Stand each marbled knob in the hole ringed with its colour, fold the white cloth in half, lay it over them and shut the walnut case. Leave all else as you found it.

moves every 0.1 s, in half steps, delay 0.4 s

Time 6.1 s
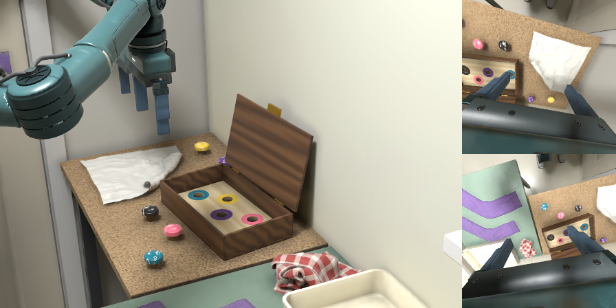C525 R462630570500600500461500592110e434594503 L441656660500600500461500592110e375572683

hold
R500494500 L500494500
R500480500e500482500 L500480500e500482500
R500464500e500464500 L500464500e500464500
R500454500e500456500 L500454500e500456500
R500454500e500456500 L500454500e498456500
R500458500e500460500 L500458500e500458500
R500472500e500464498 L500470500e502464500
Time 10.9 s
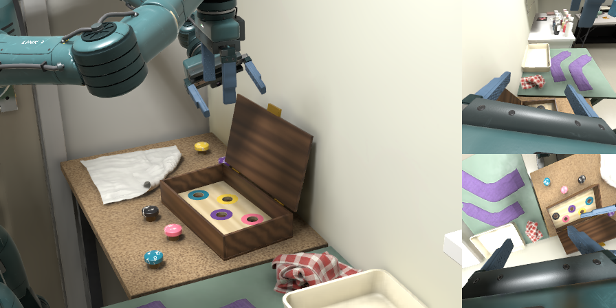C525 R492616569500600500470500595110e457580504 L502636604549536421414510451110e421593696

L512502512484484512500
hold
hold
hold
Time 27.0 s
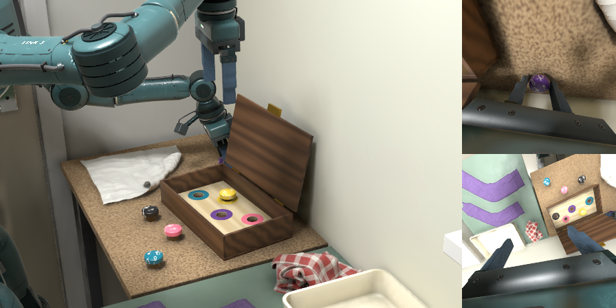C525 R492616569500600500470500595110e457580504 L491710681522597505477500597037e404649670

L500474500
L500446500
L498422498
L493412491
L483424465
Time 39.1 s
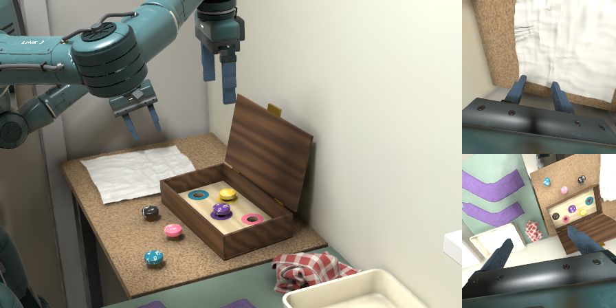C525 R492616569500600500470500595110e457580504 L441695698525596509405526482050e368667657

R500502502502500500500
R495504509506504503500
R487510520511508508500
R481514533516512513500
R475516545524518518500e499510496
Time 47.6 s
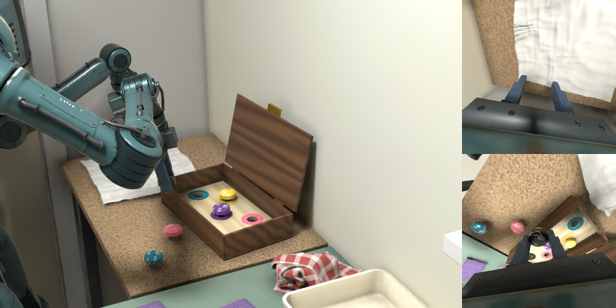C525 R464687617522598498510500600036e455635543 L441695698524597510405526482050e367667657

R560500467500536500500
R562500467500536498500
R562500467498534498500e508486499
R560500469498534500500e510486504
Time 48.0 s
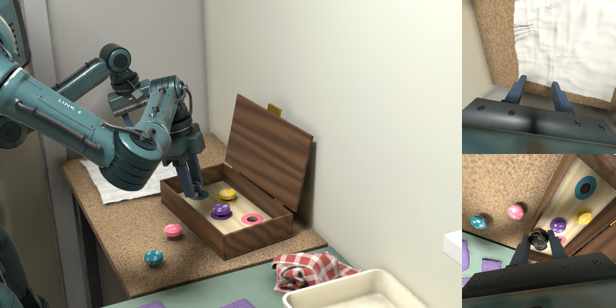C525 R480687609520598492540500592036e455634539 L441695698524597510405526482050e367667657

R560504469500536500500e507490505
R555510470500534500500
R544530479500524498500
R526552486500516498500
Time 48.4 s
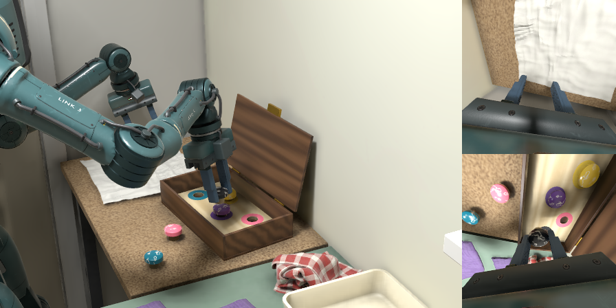C525 R492687603518597486561500579036e456632539 L441695698524597510405526482050e367667657

R511558492
R502548498500502500500
R500528500
hold
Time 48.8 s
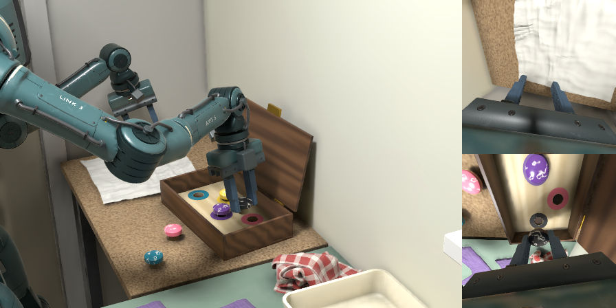C525 R503693597514598483578500563036e457632542 L441695698524597510405526482050e368667657

hold
R498500500
hold
R500504500
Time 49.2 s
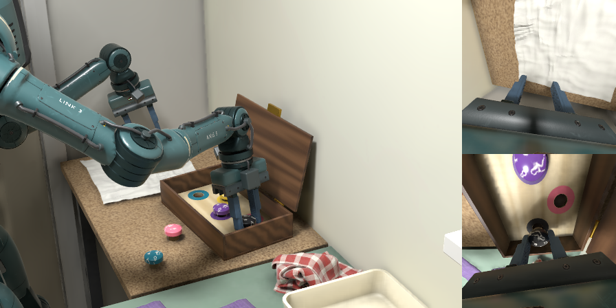C525 R504700597514598483578500562036e455634544 L441695698524597510405526482050e368667657

R500510500
R498512500
R500512498
R500510498
R500510500
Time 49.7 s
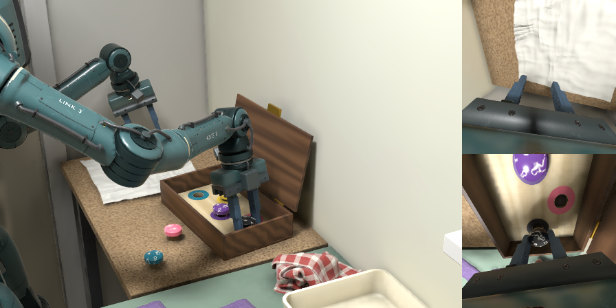C525 R504701597514598483578500562036e455634544 L441695698524597510405526482050e367667657

R500512500
R500512500
R500512500
R500510500
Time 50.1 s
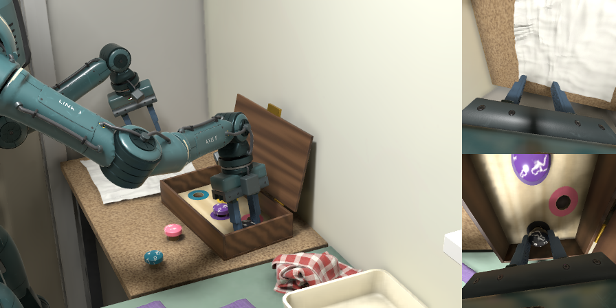C525 R503703596514598483578500562036e455635544 L441695698524597510405526482050e367667657

R500510500
R500500500
hold
hold
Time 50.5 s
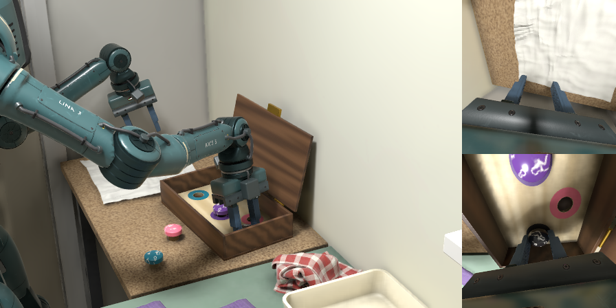C525 R503705596514597483578500562036e454636545 L441695698524597510405526482050e368667657

hold
hold
hold
R500500500500500500512
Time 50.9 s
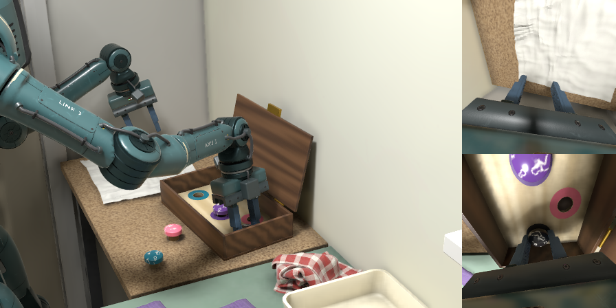C525 R503705596514598483578500562036e454636545 L441695698524597510405526482050e367667657

hold
hold
hold
R500498500
R500478500
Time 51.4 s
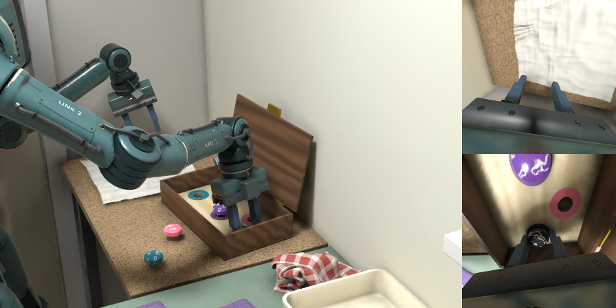C525 R503705596514598483578500562044e454636545 L441695698524597510405526482050e368667657

R500452500500498500510
R490430502500494500500
R475422504500486500500
R459446506500476500500
R446480508500468500500
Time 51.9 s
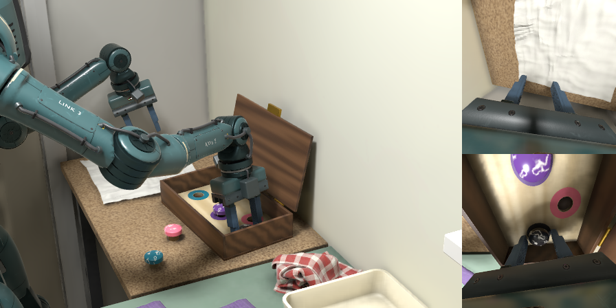C525 R503704596514598483578500562048e454636545 L441695698524597510405526482050e368667657

R440498509500464502500e494502473
R440500509500464502500e496502475
R440500511500464500500e493504479
R440502511498464500500
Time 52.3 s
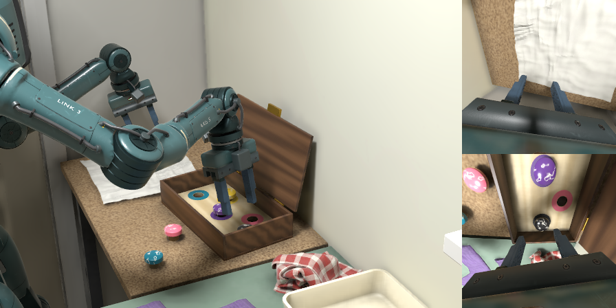C525 R498689597516597485571499570058e456633538 L441695698524597510405526482050e368667657

R440500511500464502500
R438502510500464502500
R440504509500466500500
R444510509500468500500
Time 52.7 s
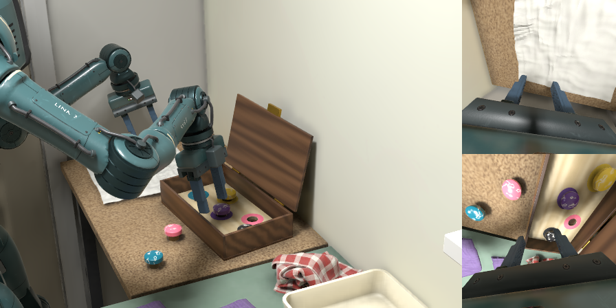C525 R483689599521597490546499589058e454634531 L441695698524597510405526482050e367667657

R460524508500476502500
R479538505500488502500
R494530501500496500500
hold
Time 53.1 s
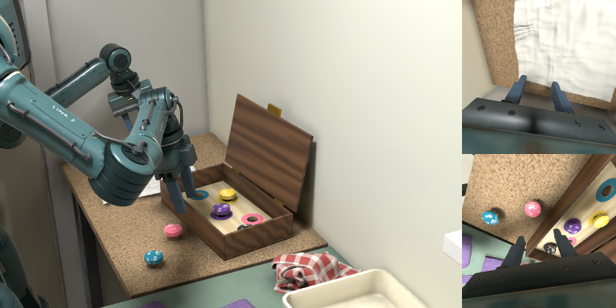C525 R470689601522597496520500598058e452636528 L441695698524597510405526482050e367667657

hold
R500500500
R500502500
R500514500
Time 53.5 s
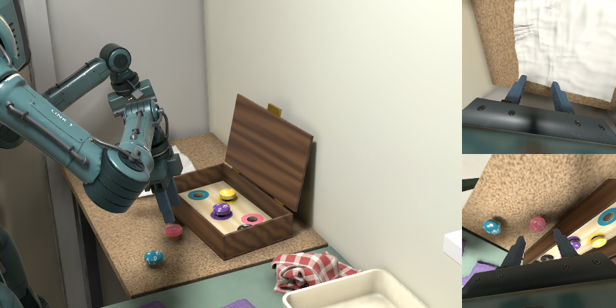C525 R465695602522597498511500599058e451638528 L441695698524597510405526482050e367667657

R500526500e500504502
R500536500e497506504
R502540500
R500538500
R500530498
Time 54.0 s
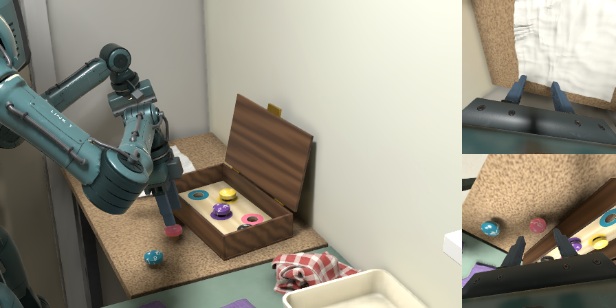C525 R465697602522597497512500599058e450638528 L441695698524597510405526482050e367667657

R500518498
R500506500
hold
R500500502500500500466
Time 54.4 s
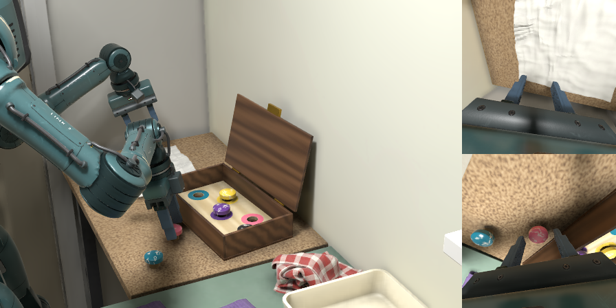C525 R466706602522597497512500599058e449640529 L441695698524597510405526482050e368667657

hold
hold
hold
hold
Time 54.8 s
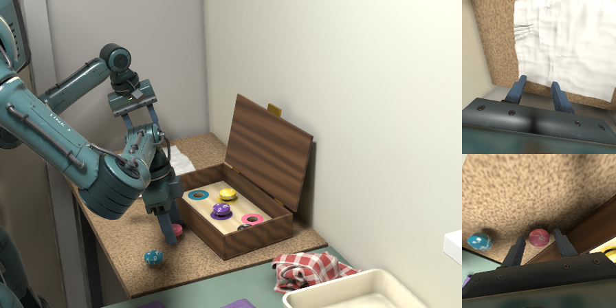C525 R466707602522597497512500599057e448641529 L441695698524597510405526482050e368667657

hold
hold
hold
R500474500
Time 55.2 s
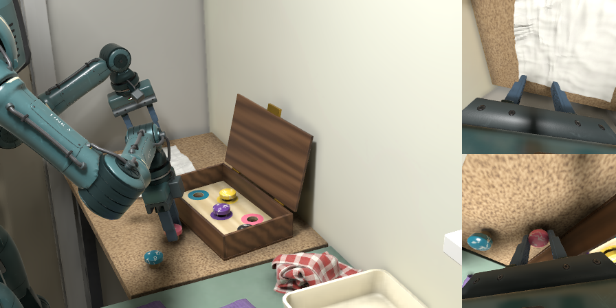C525 R466707602522597497512500599036e448641529 L441695698524597510405526482050e368667657

R502446500
R506422501500498500500
R514412502500494500500e527464498
R543432511498482500500e532460505
R570464519498470502500e528464513
R583486525500466502500e522472518
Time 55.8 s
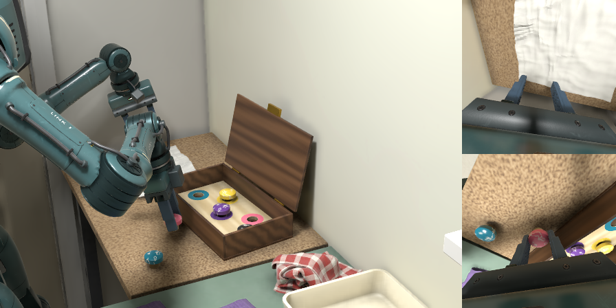C525 R466699602522597498511500599036e449640529 L441695698524597510405526482050e368667657

R585496525502466500500e519474519
R583502523502464498500
R583502523500464498500
R583504525500464498500
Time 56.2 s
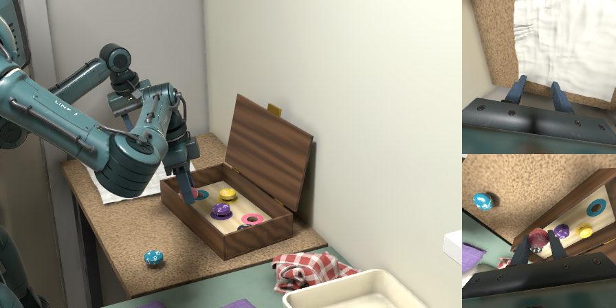C525 R477687605522598500495501600036e455632530 L441695698524597510405526482050e367667657

R577510522500466498500
R558532515500474500500
R537550510500484500500
R515556504
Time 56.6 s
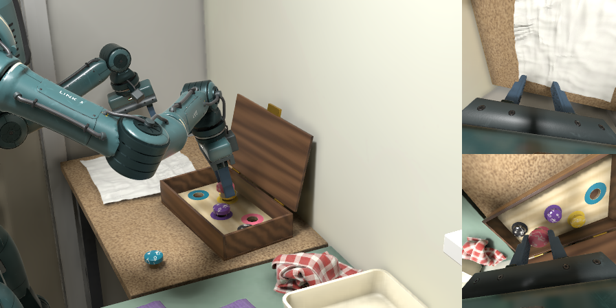C525 R498687612521597508465500594036e460626538 L441695698524597510405526482050e367667657

R502548502
R498530500
hold
hold
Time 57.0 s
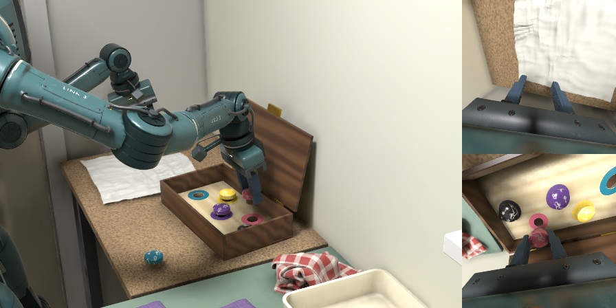C525 R507695615520598510453500588036e460627544 L441695698524597510405526482050e367667657

hold
R500502500
R500506500
R498510502
R498512502
R500512500
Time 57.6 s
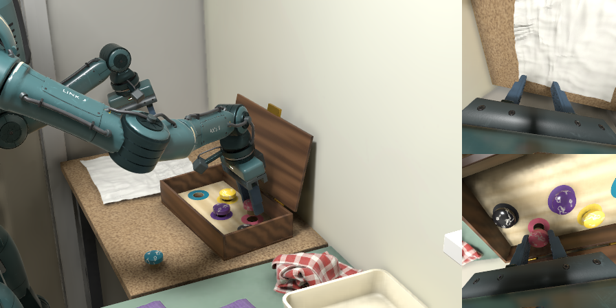C525 R507700615520597510453500588036e458629546 L441695698524597510405526482050e368667657

R500512500
R500510500
R500510500
R500510500
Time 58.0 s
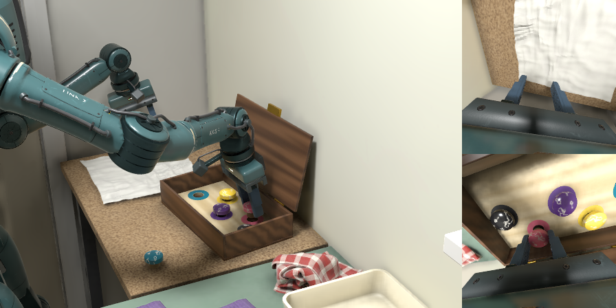C525 R507702615520597510453500588036e458630547 L441695698524597510405526482050e368667657

R500512500
R500512500
R500510500
R500500500
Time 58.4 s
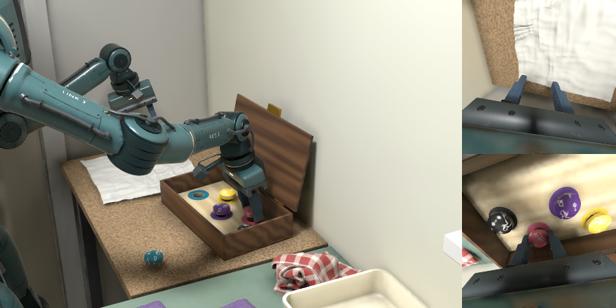C525 R507704615520597510453500588036e457631547 L441695698524597510405526482050e367667657

hold
hold
hold
hold
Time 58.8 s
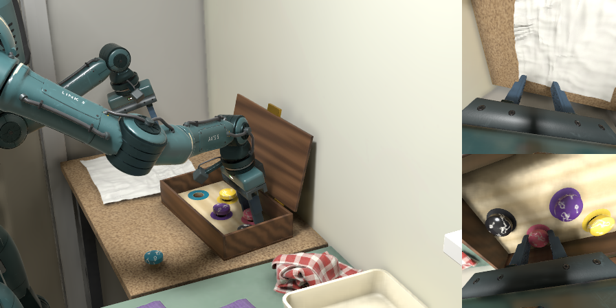C525 R507705615520597510453500588036e457632548 L441695698524596510405526482050e367667657

hold
R500500500500500500512
hold
hold
hold
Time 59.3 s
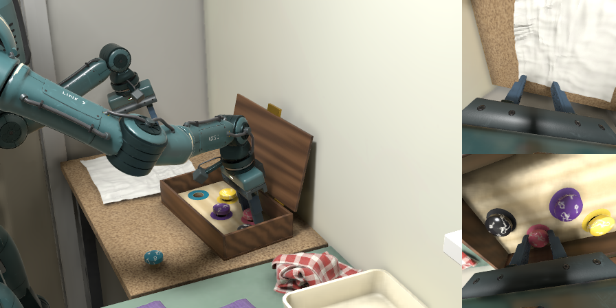C525 R507705615520597510453500588036e457632548 L441695698524597510405526482050e367667657

hold
R500482500
R500458500500500500510
R491436493500498500500
R478424484500494500500
